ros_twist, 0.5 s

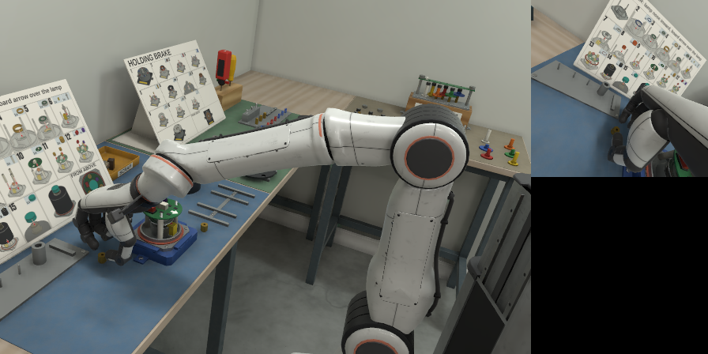R 587 -182 867, 6 -4 -100, 84 -54 7, 12, tips 24 43 154, 24 91 157, 9 62 106, -14 57 94, -30 55 84. Base. Camera 355 604 1489, -8 -89 -45, -99 2 14

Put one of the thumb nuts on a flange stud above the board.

twist: {linear: {x: 0.000, y: 0.000, z: -0.004}, angular: {x: 0.00, y: 0.01, z: 0.01}}
gripper: {position: 0.006}
thumb: {thumb_x: 0.000, thumb_y: 0.008, thumb_z: 0.000}
index: {index_x: 0.002, index_y: -0.011, index_z: 0.000}
middle: {middle_x: 0.000, middle_y: 0.000, middle_z: 0.000}
ring: {ring_x: 0.000, ring_y: 0.000, ring_z: 0.000}
little: {little_x: 0.000, little_y: 0.000, little_z: 0.000}
cmd_vel: {linear: {x: 0.000, y: 0.000}, angular: {z: 0.000}}
